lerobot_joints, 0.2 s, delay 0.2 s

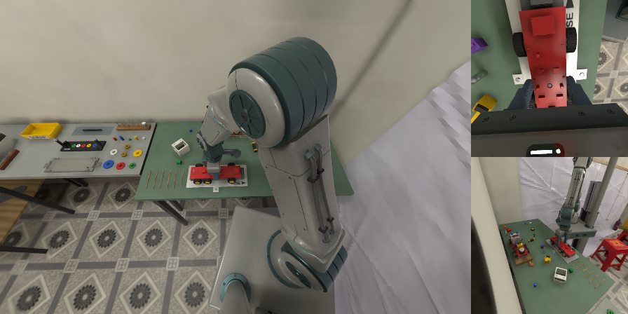R joints -60 25 -4 124 5 31 124, 288 350 50, 0 0 -100, -95 -31 0, 58. Torso joints 458. Base. Camera -10 185 676, 53 14 -84, 28 -96 1
{"j1.pos": -59.8, "j2.pos": 25.4, "j3.pos": -4.5, "j4.pos": 123.7, "j5.pos": 4.6, "j6.pos": 30.7, "j7.pos": 123.7, "grip.pos": 52, "t1.pos": 457.9, "forward.pos": 0.0, "left.pos": 0.0, "turn_left.pos": 0.0}

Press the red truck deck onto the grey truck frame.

{"j1.pos": -60.1, "j2.pos": 24.6, "j3.pos": -4.8, "j4.pos": 123.8, "j5.pos": 4.5, "j6.pos": 31.3, "j7.pos": 123.9, "grip.pos": 43, "t1.pos": 457.2, "forward.pos": 0.0, "left.pos": 0.0, "turn_left.pos": 0.0}
